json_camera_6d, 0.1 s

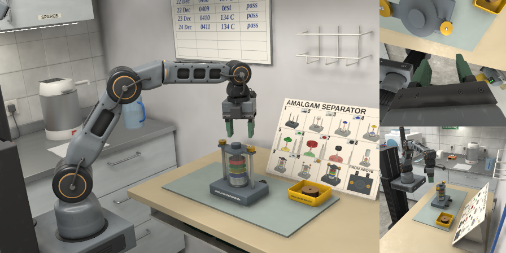R 159 18 1351, 9 95 29, 94 2 -35, 54. Base. Camera 690, -9 -95 -29
{"arm": {"position": [0.159, 0.018, 1.351], "rotation": [0.337, -0.305, 0.891, 0.937, 0.017, -0.348], "gripper": 0.054}, "base": [0.000, 0.000, 0.000]}

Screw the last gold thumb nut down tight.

{"arm": {"position": [0.133, 0.018, 1.320], "rotation": [0.126, -0.303, 0.945, 0.988, -0.049, -0.147], "gripper": 0.094}, "base": [0.000, 0.000, 0.000]}
